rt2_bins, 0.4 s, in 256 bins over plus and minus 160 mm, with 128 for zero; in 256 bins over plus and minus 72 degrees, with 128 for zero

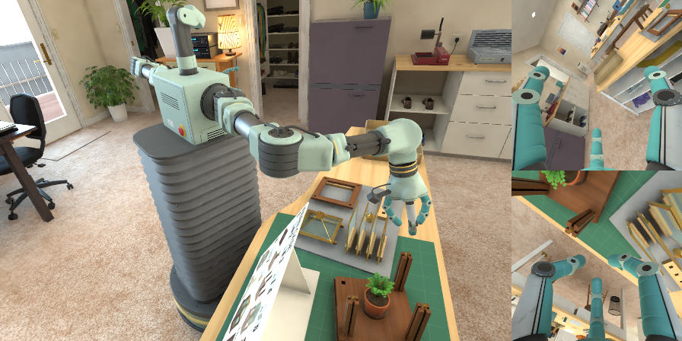R 206 -757 210, 8 -26 -96, 79 60 -10, 39, tips 0 -28 147, 24 14 147, -24 14 147. L 419 326 335, 57 -81 -13, -79 -50 -36, 142, tips 0 82 147, 71 -41 147, -71 -41 147. Base. Camera -419 -973 740, 49 69 -52, 79 -61 -7

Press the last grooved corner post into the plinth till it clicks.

0 189 168 126 119 113 124 184 128 128 128 128 128 128 128 128 128 128 128 128 128 128 128 0 128 128 128 128 128 128 128 128 128 128 128 128
